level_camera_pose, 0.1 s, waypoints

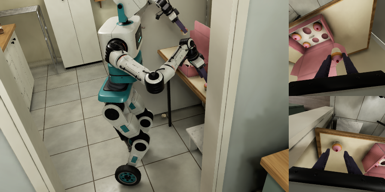R 285 721 1214, 43 89 13, -29 0 96, 55. L 228 582 1661, 59 80 10, -7 -7 99, 43. Base. Camera 1679, -5 56 83, 100 9 0
R571680553543589513471500596055 L557645665559580510493493599043 B500500500

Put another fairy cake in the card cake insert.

R571680554 L558652661557581512488493599042
